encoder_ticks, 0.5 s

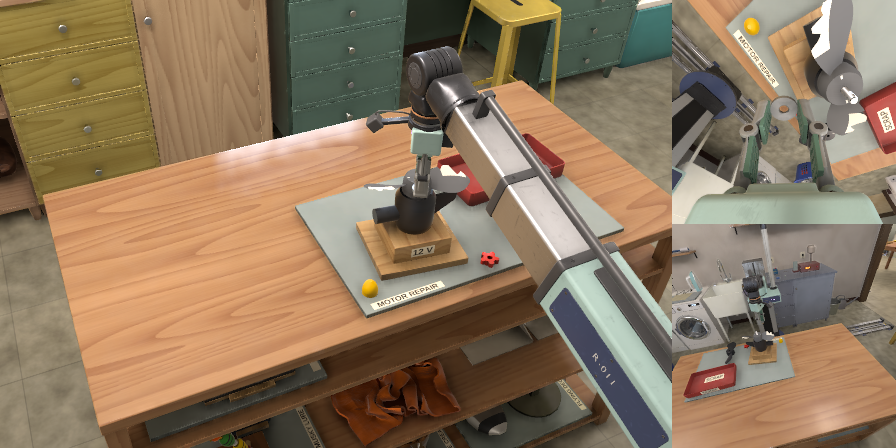R joints -1 106 128 129 0 -106 -58, 740 7 242, 0 0 -100, 85 -52 0, 30. Torso joints 584. Base. Camera -148 598 1044, 69 -32 -65, -42 -91 1
2041,3252,128,129,2046,846,1389,30,584,0,0,2048

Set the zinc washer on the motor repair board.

2021,3143,98,99,2049,956,1882,0,584,0,0,2048
